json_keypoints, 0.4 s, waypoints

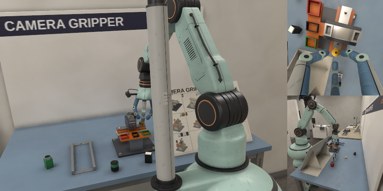R 422 129 124, -9 14 -99, 95 -29 -13, 34, tips 0 -26 147, 21 12 146, -21 12 147. Base. Camera -625 420 574, 92 -26 -30, -29 -96 -4
{"arm": {"points": [432.9, 112.2, 242.2, 396.4, 137.1, 127.4, 447.4, 121.5, 120.4], "thumb": [0.0, -26.2, 146.6], "index": [20.8, 11.8, 146.4], "middle": [-21.3, 12.3, 146.6]}, "base": [0.0, 0.0, 0.000]}

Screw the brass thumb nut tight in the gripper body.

{"arm": {"points": [435.0, 109.0, 219.7, 394.5, 140.1, 107.6, 447.3, 124.4, 98.1], "thumb": [0.0, -25.8, 146.8], "index": [22.4, 12.6, 146.9], "middle": [-22.6, 13.2, 147.1]}, "base": [-0.1, -0.2, 0.000]}
